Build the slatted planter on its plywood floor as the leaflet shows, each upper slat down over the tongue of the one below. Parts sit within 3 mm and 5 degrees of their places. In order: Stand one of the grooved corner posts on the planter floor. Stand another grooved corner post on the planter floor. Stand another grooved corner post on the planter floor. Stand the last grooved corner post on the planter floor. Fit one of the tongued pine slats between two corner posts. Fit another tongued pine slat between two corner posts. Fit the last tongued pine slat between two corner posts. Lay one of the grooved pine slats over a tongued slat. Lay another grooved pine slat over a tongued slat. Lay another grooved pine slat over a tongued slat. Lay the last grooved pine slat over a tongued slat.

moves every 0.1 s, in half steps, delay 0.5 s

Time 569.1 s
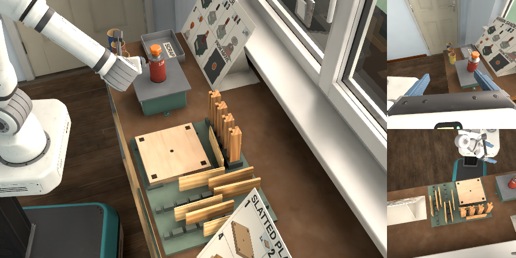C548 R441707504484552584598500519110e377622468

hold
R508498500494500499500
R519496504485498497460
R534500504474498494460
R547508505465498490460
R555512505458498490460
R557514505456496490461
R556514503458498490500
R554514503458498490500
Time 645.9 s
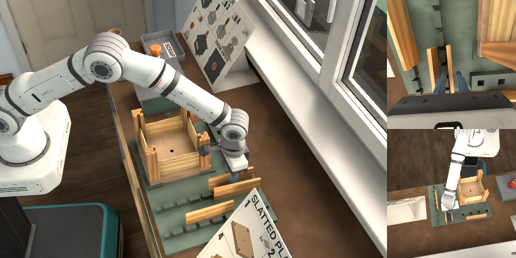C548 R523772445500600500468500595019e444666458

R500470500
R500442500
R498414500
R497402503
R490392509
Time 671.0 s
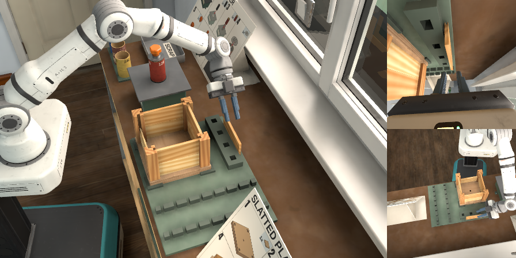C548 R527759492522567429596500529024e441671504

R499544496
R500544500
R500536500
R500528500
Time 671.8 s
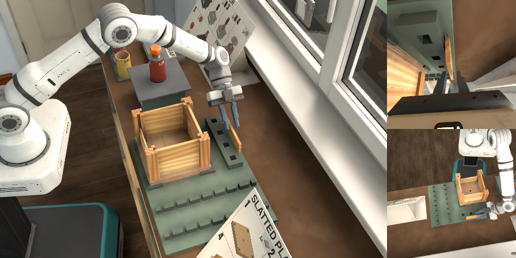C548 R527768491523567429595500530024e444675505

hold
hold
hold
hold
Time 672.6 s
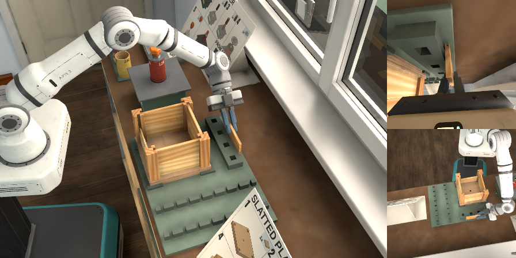C548 R527772491523567429595500530008e445678505

R498416499
R493400498
R486392495
R476390494
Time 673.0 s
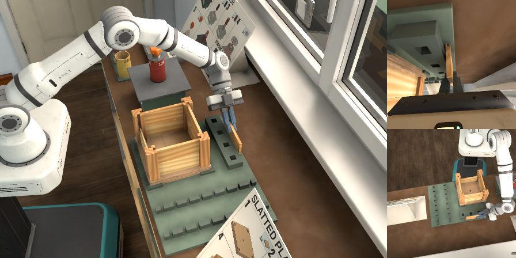C548 R527771491523567429595500530007e445677505

R460396487
R444404481
R424422475
R411438472
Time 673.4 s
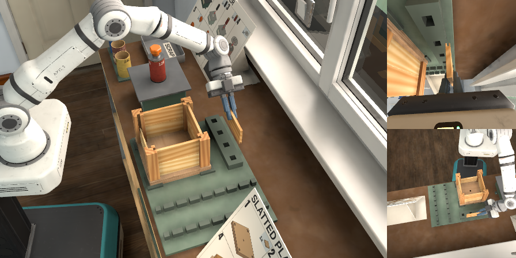C548 R527753491523567429595500531007e440668503

R400458469
R395472466
R393488464500500502500
R391496465
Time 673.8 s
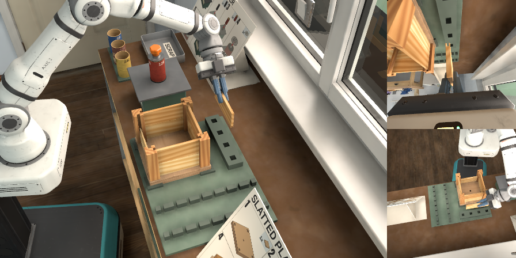C548 R517732488523567429595499531007e429653499

R390502463
R391504465
R391508465500500500500
R397512467
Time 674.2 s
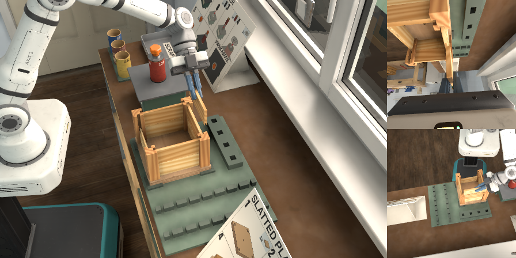C548 R496724481523567429595499531007e412638493

R422518474
R451522485
R478520493
R493512498
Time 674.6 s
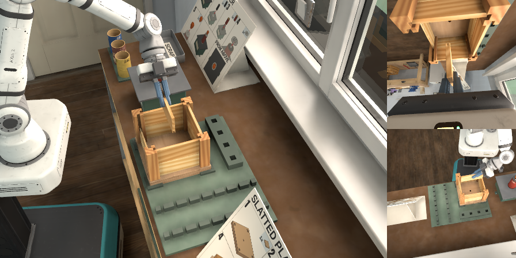C548 R473725474523567430595500531007e395628486

R500508500
R500506502
R500506500
R500504500
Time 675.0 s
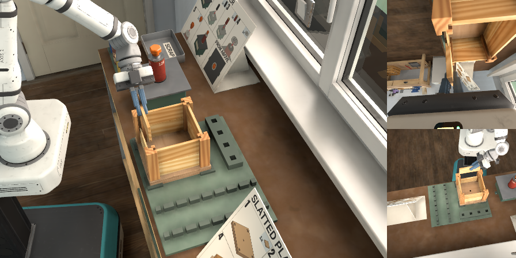C548 R459728470524567430595500531007e385624482

hold
hold
hold
R498508500
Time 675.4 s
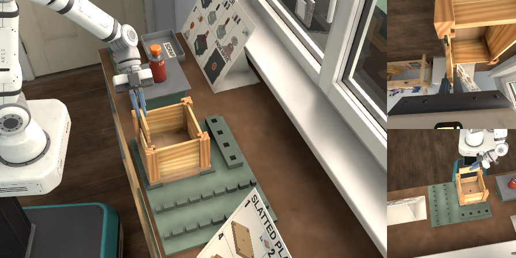C548 R458730470523567430595500531007e386625482

R498518500
R498520500
R500518498
R500518498500498500500
R500516500
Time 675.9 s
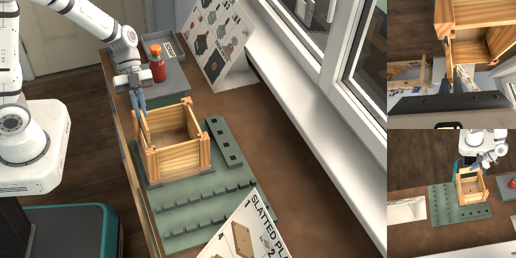C548 R458731469523567430595500531007e386625483

R500510502
hold
R500500500
hold
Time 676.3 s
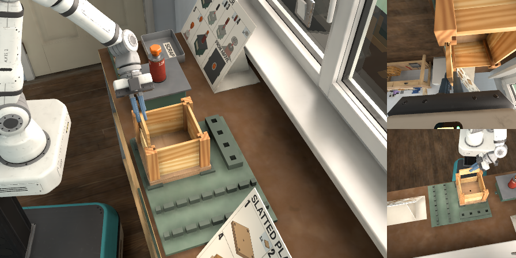C548 R458735469523567430595500531007e389626484

R500504500
R500526500
R500548500
R502558500
R500556500
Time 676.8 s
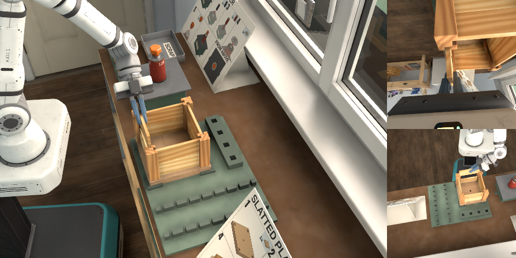C548 R458737470524567430595500532007e390626485

R500546500
R500532500
R500516500
hold
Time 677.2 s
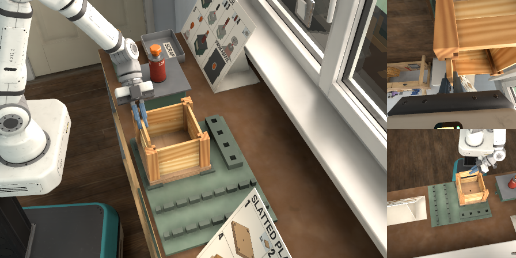C548 R458743469524567430595500532007e394628487

hold
R500508500500500500517
hold
hold
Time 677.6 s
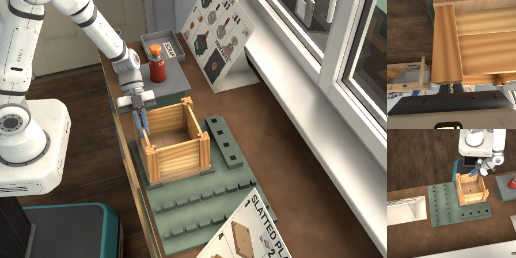C548 R458751469524567429595500532007e402632491

R502506500
hold
hold
R500494500
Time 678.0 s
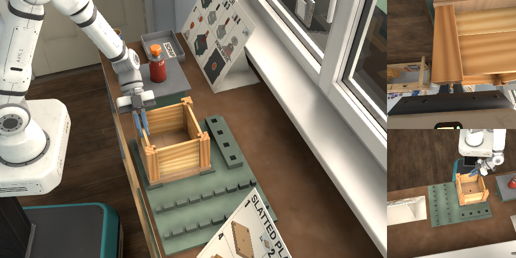C548 R458751469524567429595500532007e402632491

R500474500
R498448500
R496422501
R490408500500500500536
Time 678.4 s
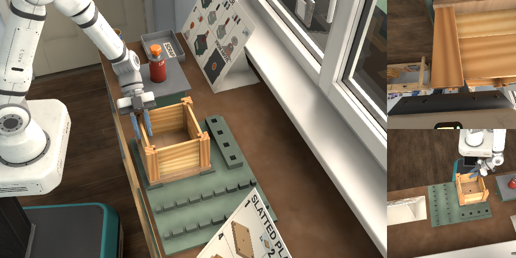C548 R458753469524567430595500532024e403633491

R477404497
R464406496
R452414497
R444424497
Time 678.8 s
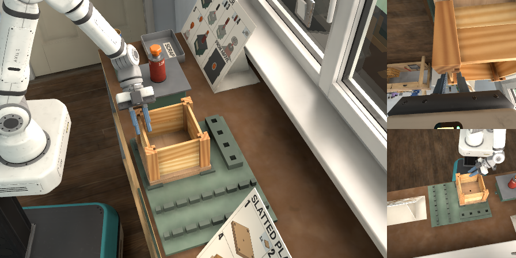C548 R458745470524567430595500532024e399630489

R452442495
R464458496
R483480498
R494494501
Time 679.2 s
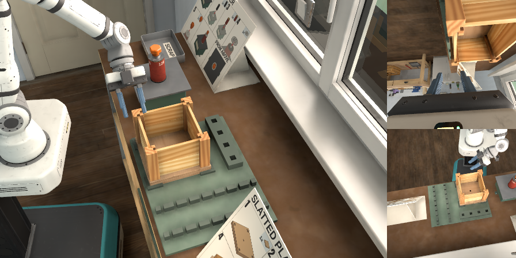C548 R452725469524567430595499532048e380623480

R500500500500502502500
hold
hold
hold
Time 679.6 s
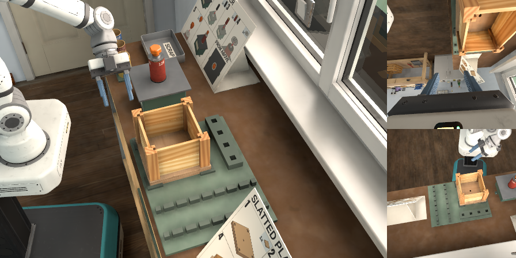C548 R443714469525567430595499532060e365621472

hold
hold
hold
hold
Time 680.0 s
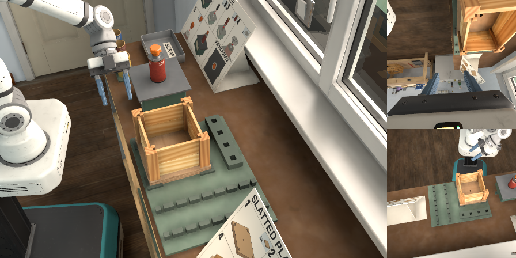C548 R443714469523567430595500531060e364621472

hold
hold
hold
hold
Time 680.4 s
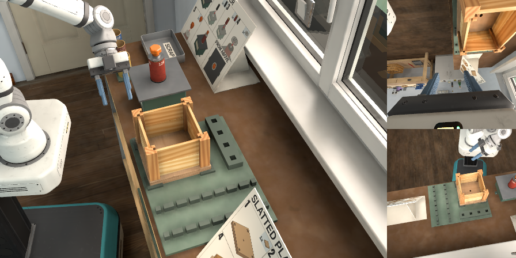C548 R443714469523567430595500531060e364621472

hold
hold
